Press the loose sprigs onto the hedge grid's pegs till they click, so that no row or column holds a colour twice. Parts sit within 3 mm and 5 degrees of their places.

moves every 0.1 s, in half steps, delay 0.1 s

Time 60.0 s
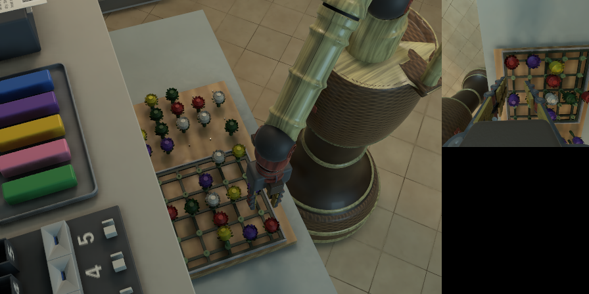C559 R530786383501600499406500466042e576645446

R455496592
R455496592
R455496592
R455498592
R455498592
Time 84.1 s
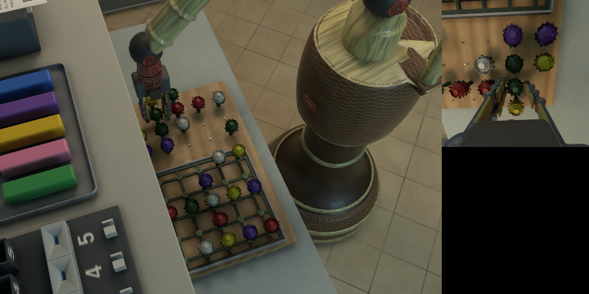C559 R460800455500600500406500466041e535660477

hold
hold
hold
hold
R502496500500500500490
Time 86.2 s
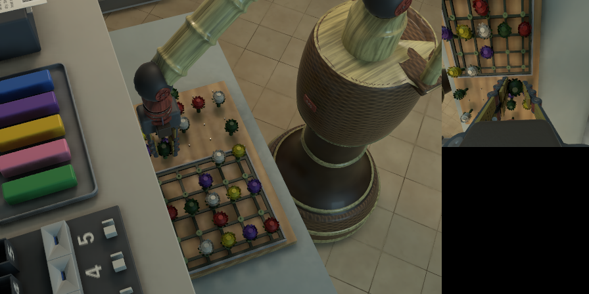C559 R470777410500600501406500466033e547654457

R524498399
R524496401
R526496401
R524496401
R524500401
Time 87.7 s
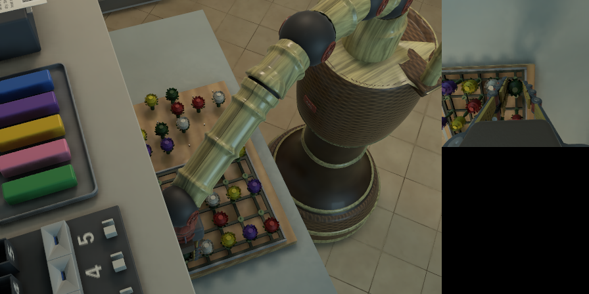C559 R483793349500600500406500466033e548684423

hold
hold
hold
R501496506
hold
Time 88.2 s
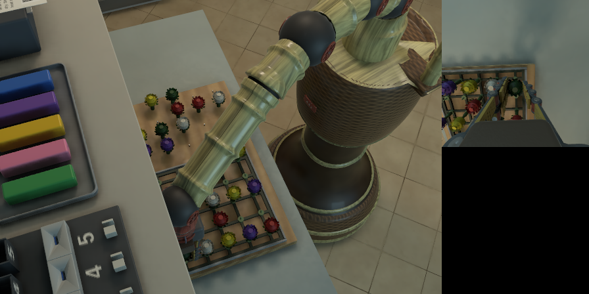C559 R483793349500600500406500466033e548685423

hold
hold
R501500504
R501504504
R501508504
R501508502
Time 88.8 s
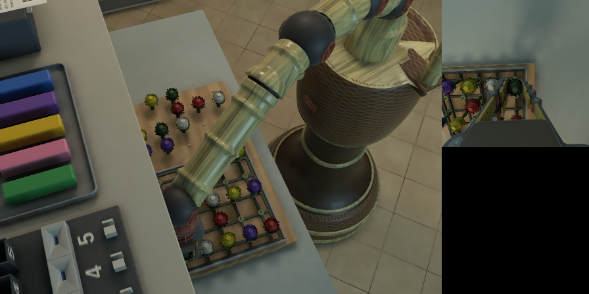C559 R483794349500600500406500466033e548685423

R501506502
hold
hold
hold
R503506505
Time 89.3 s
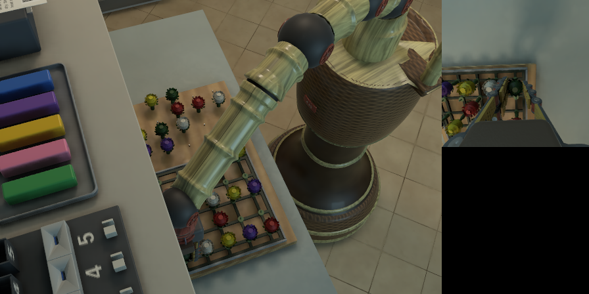C559 R483796349500600500406500466033e548686423

R503518505
R501518502
R501514502
R503504505
R503492505
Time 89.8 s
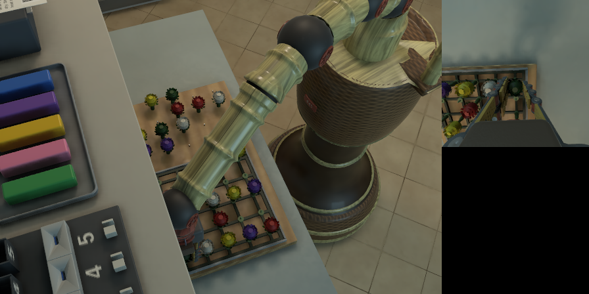C559 R483797349500600500406500466033e547688422

R503490505
hold
hold
hold
hold
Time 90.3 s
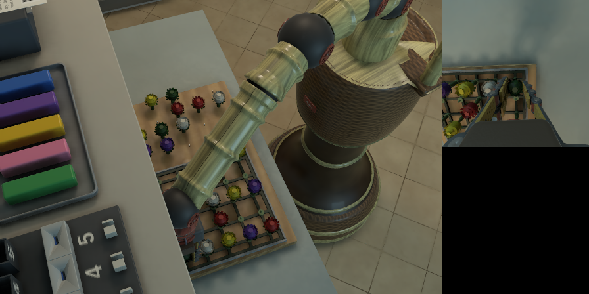C559 R483797349500600500406500466033e548686423

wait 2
R501494504500500498510
R501496504500500500509
R501496504500500500500
hold
R501496502
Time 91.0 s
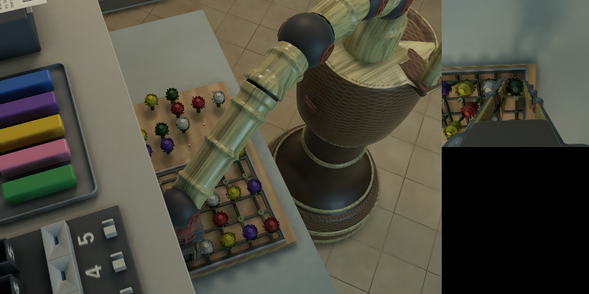C559 R483797349500600500406500466040e548686423

hold
R501490502
R501476502
R496460516
R489450536
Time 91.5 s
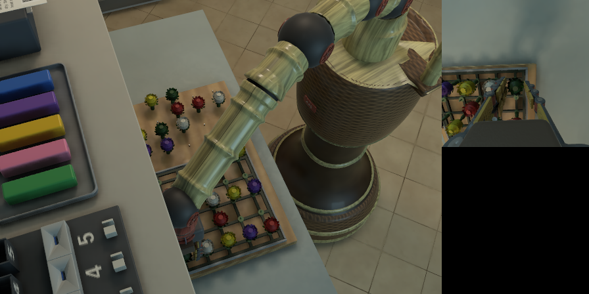C559 R483795349500600500406500466042e548685423

R477452562
R469464587
R464478600
R461488604
R461492604
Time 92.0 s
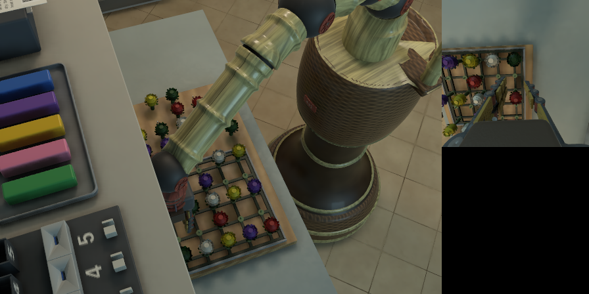C559 R477786366500600499406500466042e546673434

R463496604
R463494604
R462496606
R460496606
R461496604
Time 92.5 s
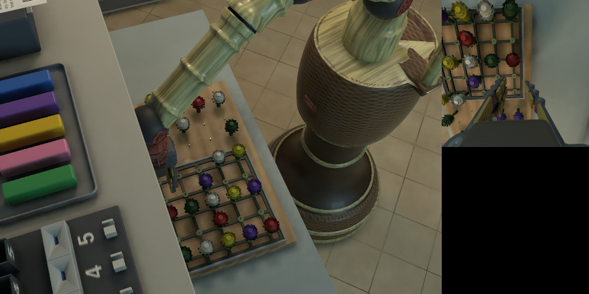C559 R468785390500600499406500466042e542665448

R461496604
R461496604
R463498604
R463500604
R465506596
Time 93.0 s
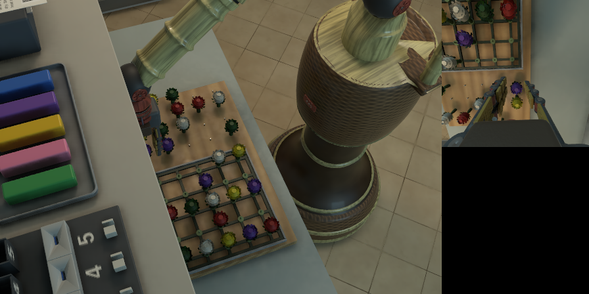C559 R456785420500600499406500466042e537662461

R470514581
R481518553
R492518523
R501512504
hold
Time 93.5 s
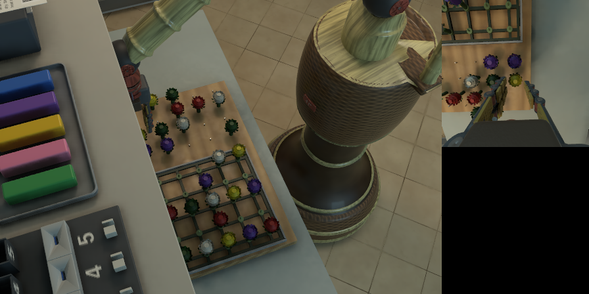C559 R449790437501600499406500466042e532664469

hold
hold
hold
hold
hold
R502498499
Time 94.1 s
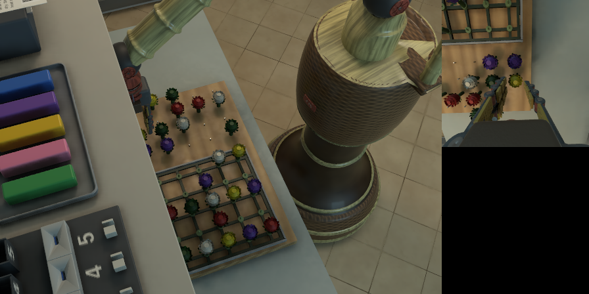C559 R449790437500600500406500466042e532664469

hold
R502496499
hold
hold
R501508502500500500504
R501520502
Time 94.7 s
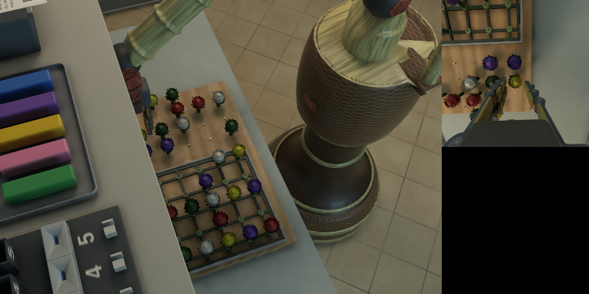C559 R450790437500600500406500466042e532664468

R501532502
R502534500
R504532501
R504522501
R503512503
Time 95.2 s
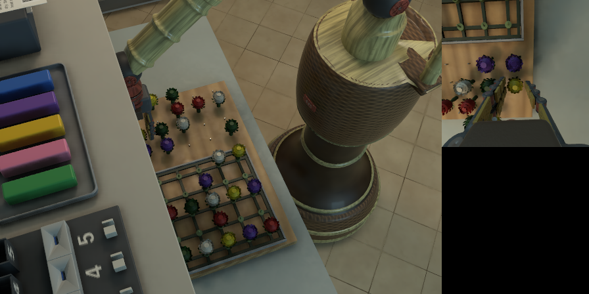C559 R449798437501600500406501466046e530668468

hold
hold
R502496500
R502496500500500500479
hold
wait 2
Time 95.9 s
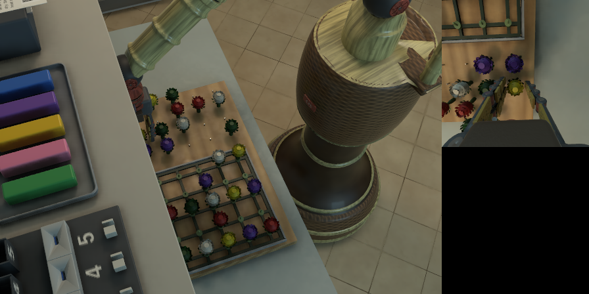C559 R449800437500600500406500466046e529669467

hold
hold
hold
hold
R502494500
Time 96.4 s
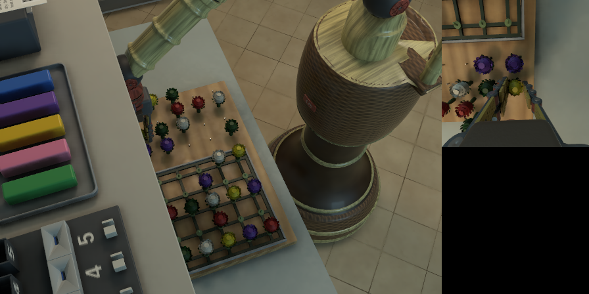C559 R449800437500600500406500466033e529669467

R502482500
R502466500
R503444495
R508428485
R514414466
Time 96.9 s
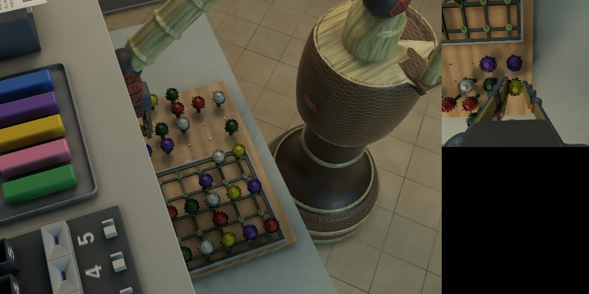C559 R450794436500600500406500466033e531666468

R523414446
R533426424
R538448408
R540472401
R541490397
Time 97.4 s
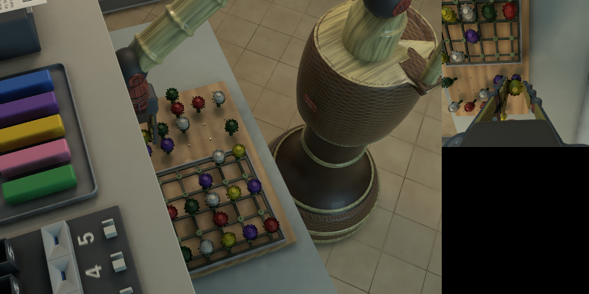C559 R456776420500600500406500466033e540658462

R545498398
R543496397
R545496400
R543498399
R543504399
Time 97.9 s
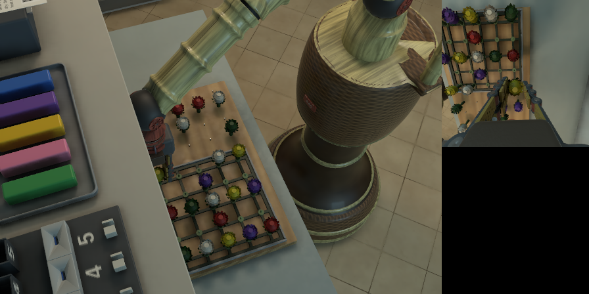C559 R468775390500600501406501466033e544661449

R542514401
R538534408
R534552420
R525564446
R513562470
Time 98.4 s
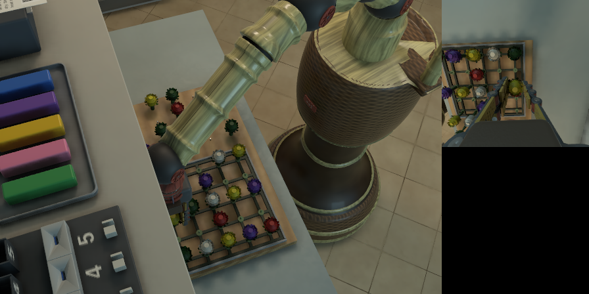C559 R478784365501600501406501466033e547672434

R506544491
R501526502
R501508504
hold
hold
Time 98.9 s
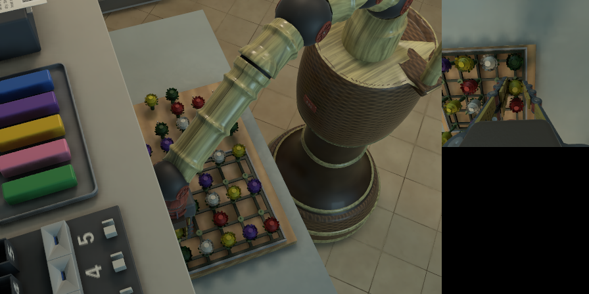C559 R479793363501600500406501466033e546678430

hold
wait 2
R501496506
R500494508
hold
hold
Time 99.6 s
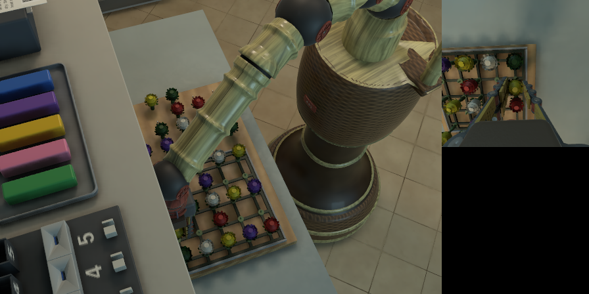C559 R479793363500600500406500466033e546678431

R501498502
hold
R501498502
R501502504
R501506504
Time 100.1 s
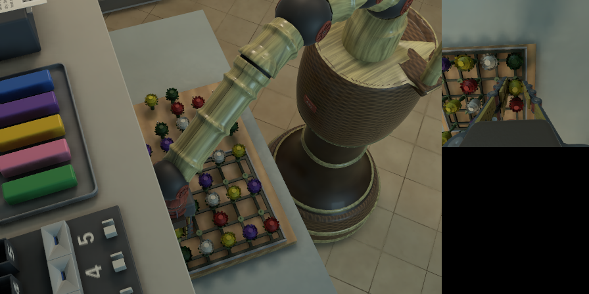C559 R478793363500600500406500466033e546678431

R501510504
R501506502
hold
R501498502
hold
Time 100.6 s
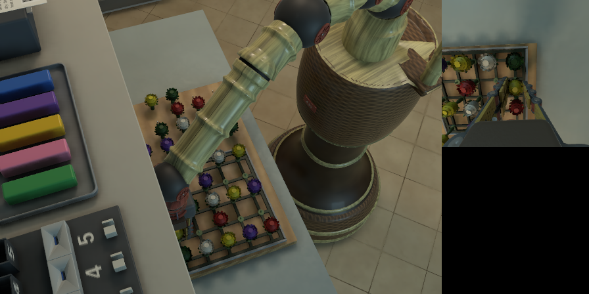C559 R478796363500600500406500466033e546679430

hold
R501506504
R501518504
R501518504
R501514502
R503502505
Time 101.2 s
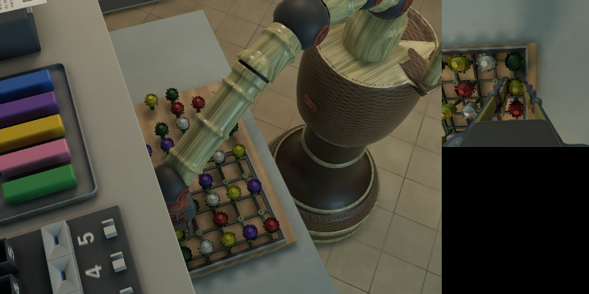C559 R478797363501600500406501466033e545681430

R503492505
R503490505
hold
hold
hold
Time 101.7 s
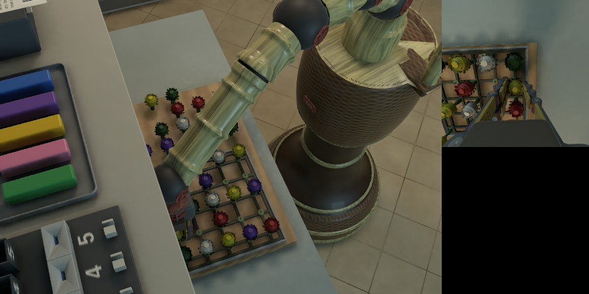C559 R478797363501600500406501466033e545680430

hold
hold
hold
R501494504500500500510
R501496504500500500509
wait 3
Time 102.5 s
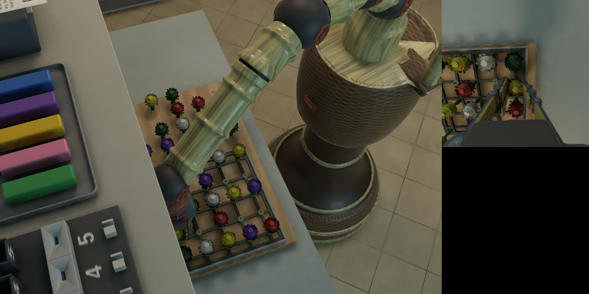C559 R478797363500600500406500466033e545680430

hold
hold
hold
R501490502
R501476502
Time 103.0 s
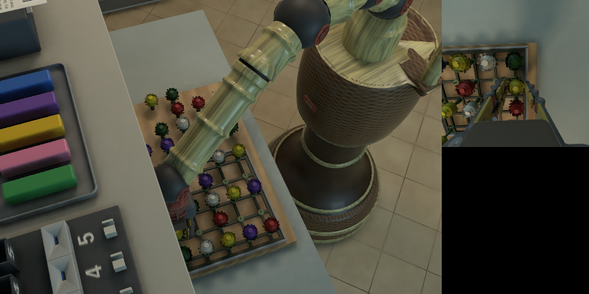C559 R478797363500600500406500466042e545680430

R501454506
R501434515
R497436540
R490456576
R486478603
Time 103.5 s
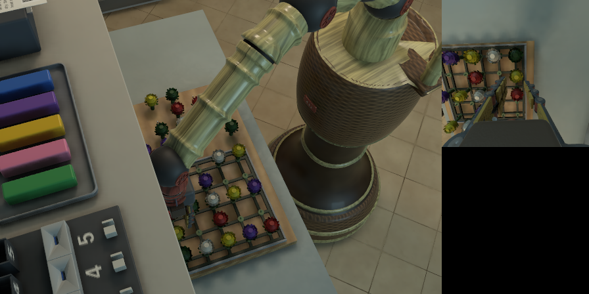C559 R478786366500600500406500466042e547672434

R483490613
R485496614
R486498612
R486496612
R486496612
